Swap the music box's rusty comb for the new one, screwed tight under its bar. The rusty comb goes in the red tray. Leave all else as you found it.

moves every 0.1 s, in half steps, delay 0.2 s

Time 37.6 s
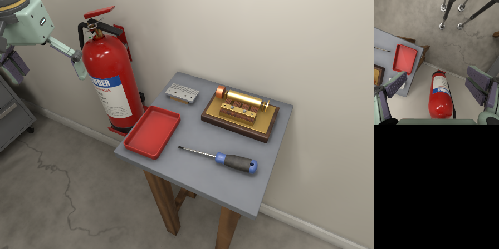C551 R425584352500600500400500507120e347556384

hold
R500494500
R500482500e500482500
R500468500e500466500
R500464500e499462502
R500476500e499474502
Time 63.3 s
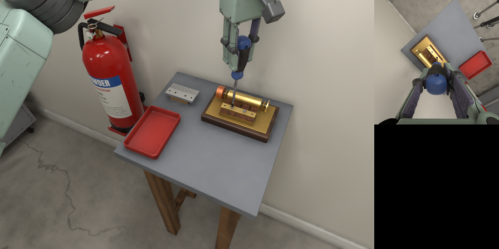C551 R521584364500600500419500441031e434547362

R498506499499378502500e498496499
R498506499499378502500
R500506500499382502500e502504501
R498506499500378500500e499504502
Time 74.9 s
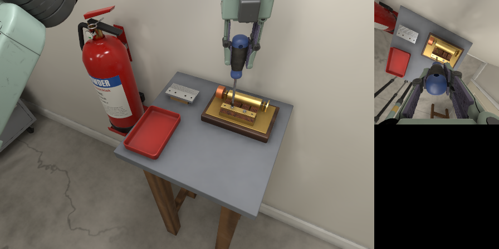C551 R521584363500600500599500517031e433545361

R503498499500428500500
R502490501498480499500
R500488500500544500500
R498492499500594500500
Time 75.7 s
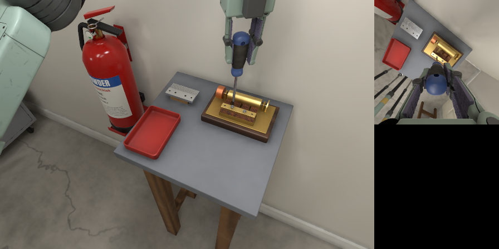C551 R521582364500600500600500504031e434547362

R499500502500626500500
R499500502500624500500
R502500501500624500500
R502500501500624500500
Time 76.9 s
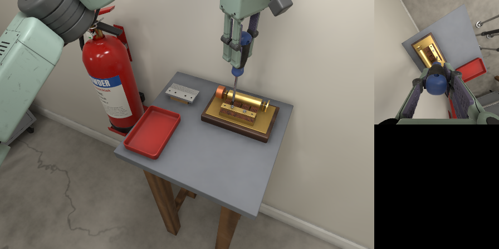C551 R521582364500600500407500463031e438555364

R501500498500622500500
R499498497500620500500
R501502498500600500500
R501504498500572500500
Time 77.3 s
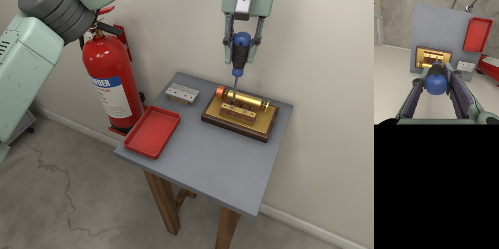C551 R522582364500600500408500540031e438554364

R499508497500540500500e497498501
R498512499500514500500e493494501
R499510502e493494501
hold
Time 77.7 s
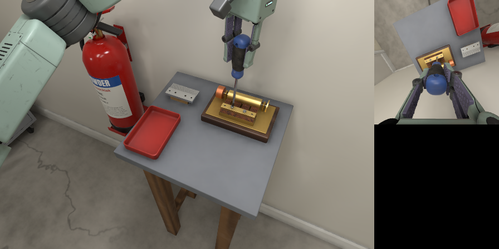C551 R522584364500600500435500576031e438556364

hold
hold
R502506501500450500500
R501506503500402500500
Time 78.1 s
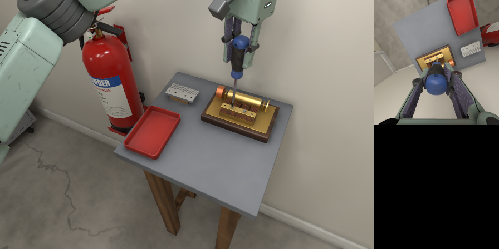C551 R521584364500600500435500576031e437555364

R501506503498380499500
R501506503498380499500
R501506503500378500500
R499506502500378500500
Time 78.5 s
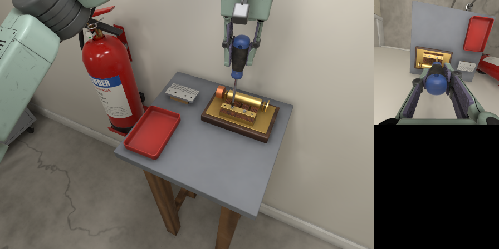C551 R521584364500600500402500521031e436553364

R499506502500378500500
R499506502500376500500
R499506502500376500500
R500506500500378500500
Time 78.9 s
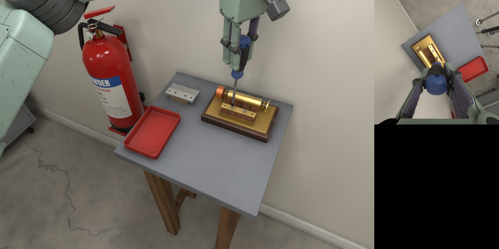C551 R521584364500600500421500438031e435549363

R498506499500376500500
R498506499500376500500e496496500
R498506499498376499500
R500506500498376499500e497500501
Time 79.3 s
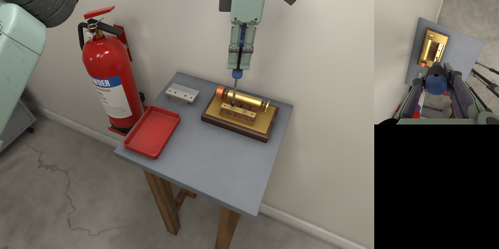C551 R521584364500600500507500400031e433545361

R500506500500378500500e501506503
R501506498499388502500
R501506498500424500500
R500506500500470500500
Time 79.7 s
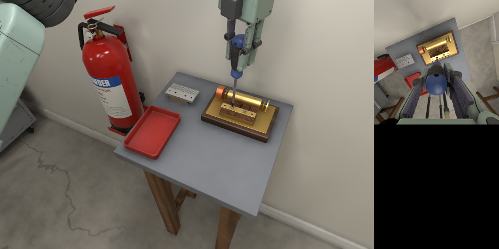C551 R521584364500600500580500440031e433545361

hold
hold
R501502498500472500500e502510505
R501496498500446500500e505512504
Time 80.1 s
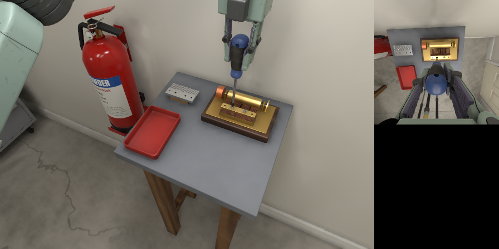C551 R521584364500600500587500451031e433544361

R501492498500440500500
R500486500500452500500
R502484501500488500500
R503486499500526500500
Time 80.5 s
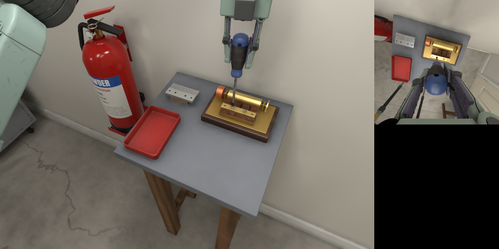C551 R521583364500600500599500485031e433544360

R505492498500572500500
R507494499500604500500
R508496497500618500500
R508498497500622500500
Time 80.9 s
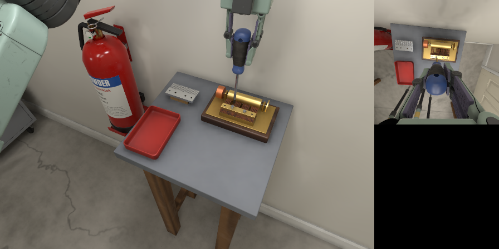C551 R522580363500600500583500444031e435546360

R508498497500622500500
R510498498500622500500e514508498
R511498496500624500500
R511496496500622500500
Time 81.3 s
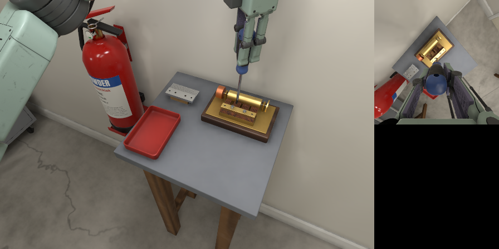C551 R523580363500600500520500402031e438549361

R511498496500624500500
R511498496500622500500
R509498495500622500500
R509496495501624498500
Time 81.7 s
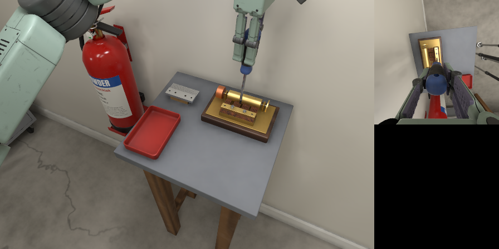C551 R526580362500600500437500423031e441551360

R509498495501622498500
R510498494500622500500
R508496493500624500500
R507496494502620501500
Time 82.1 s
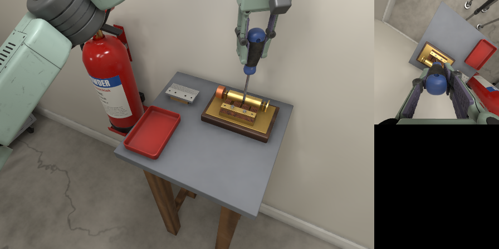C551 R527579361501600500400501501031e444553360

R506498496502602501500
R506500496500578500500
R504500497500542500500
hold
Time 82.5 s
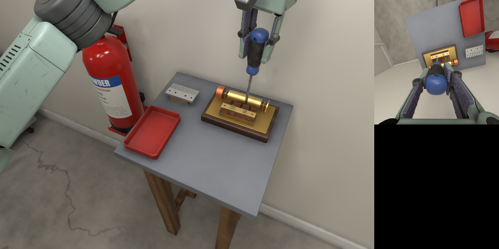C551 R529579360500600500434500576031e447555358

R500498500500502500500
hold
hold
hold
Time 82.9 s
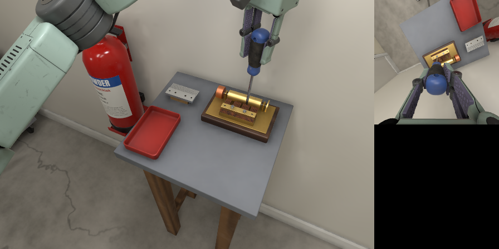C551 R529578360500600500440500580031e447555358

R498510499500508500500
R498518499500514500500
R500522500500516500500
R500518500500516500500
R500514500
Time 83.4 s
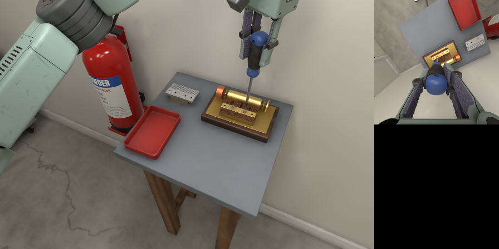C551 R529580360500600500444500583031e446556359

R500510500500504500500
R501512498
R501514498
hold
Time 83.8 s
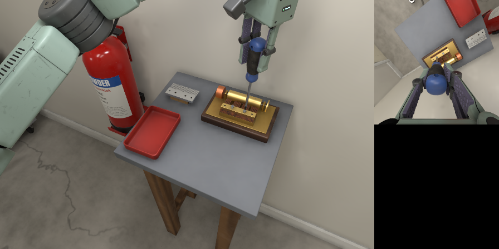C551 R529584360500600500450500587031e446558360

hold
R499508502
hold
hold
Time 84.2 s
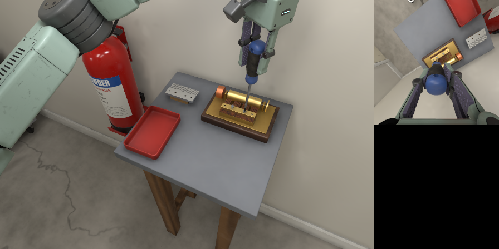C551 R529585359500600500450500587031e446558361

R501508503497450501500e486472496
R501508503497402501500
R500508504500378500500
R501508503499376502500
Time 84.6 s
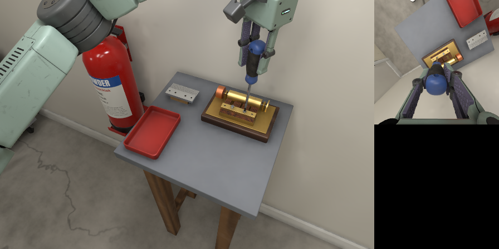C551 R529585360500600500432500573031e444554360

R501506503499378502500
R499506502500378500500
R497506501500374500500
R499506502499376502500e496496498
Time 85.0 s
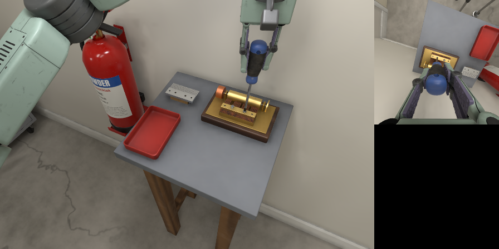C551 R529585360500600500400500506031e443552359

R499506502499376502500
R497506501499376502500
R497506501498376499500
R498506499498374499500
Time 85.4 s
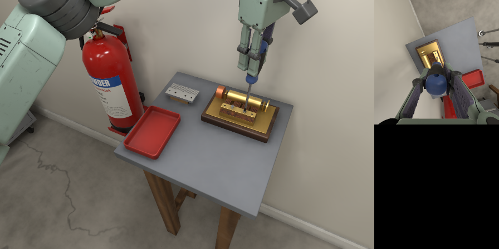C551 R529585360500600500441501419031e442549359

R498506499499378502500
R499506497499376502500
R499506497497374501500e497490496
R499506497497378501500e500508504
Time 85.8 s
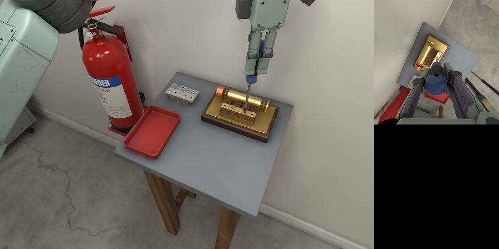C551 R528585360501600500515500401031e441546358

R501506498497376501500
R501506498500376500500e500502500
R501506498500378500500e500508504
R501506498500378500500
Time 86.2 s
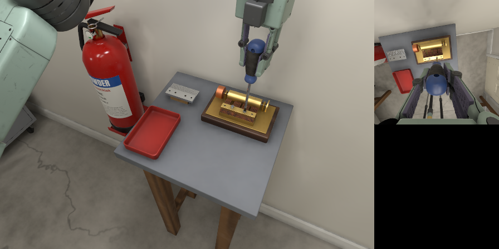C551 R528585360500600500587500450031e440545357

R502506501498376499500e501504503
R502504501500382500500e504506502
R502496501500426500500
R502488501500476500500
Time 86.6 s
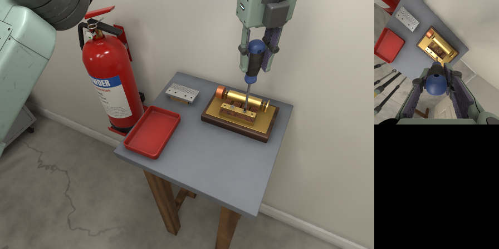C551 R528585359500600500589500545031e441545357

R500488500500544500500
R498492499500594500500
R497498501500618500500
R498500504500622500500
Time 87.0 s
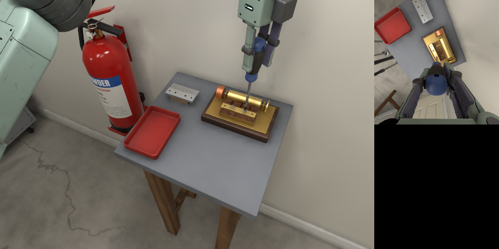C551 R529583359500600500590500544031e441546357

R499500502500624500500
R499500502500622500500
R499500502500624500500
R501500503500626500500
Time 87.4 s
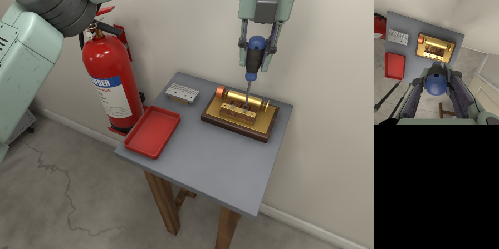C551 R528583360500600500595500469031e442549359

R502500501500622500500
R502500501500624500500
R502500501500626500500
R502500501501624498500
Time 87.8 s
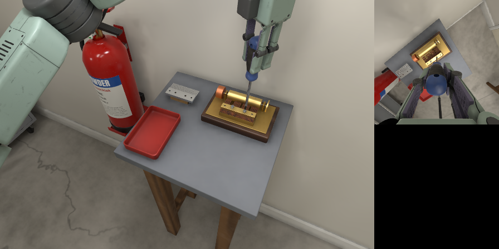C551 R528583360500600500525500403031e443553360

R503500499501622498500
R500500500500626500500
R501500498500626500500
R503500499500622500500
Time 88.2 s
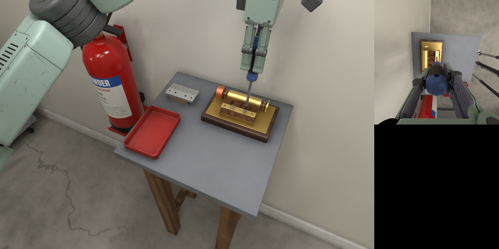C551 R529583360501600500439500421031e445555360

R503498499500624500500
R501500498500624500500e497490496
R501500498502622501500
R500498500500622500500
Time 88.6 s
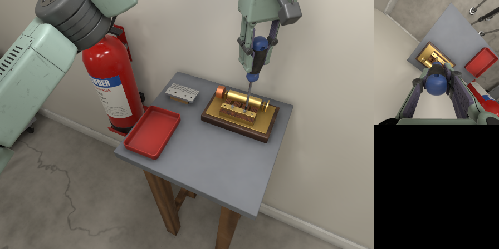C551 R529583360500600499400500497031e445556360

R501502498500600500500
R500504500500572500500
R498508499500540500500
R498512499
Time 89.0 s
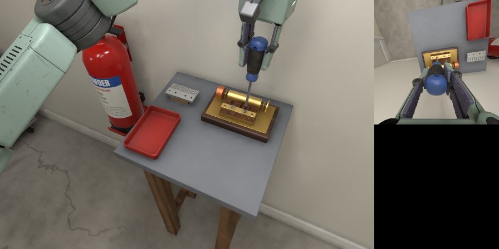C551 R529583360500600500423500564031e445556360

R500510500500502500500
hold
hold
R502504501500452500500
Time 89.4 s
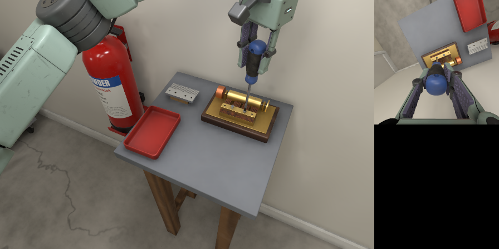C551 R529585360500600500436500577031e445557361

R501506503500404500500
R499506502500380500500
R499506502500380500500
R499506502498382499500
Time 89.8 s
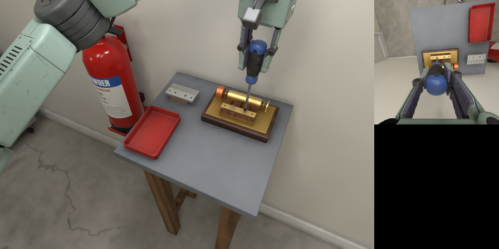C551 R529585360500600500406500533031e445556360

R499506502498382499500
R499506502499380502500
R499506502499378502500
R499506502499380502500
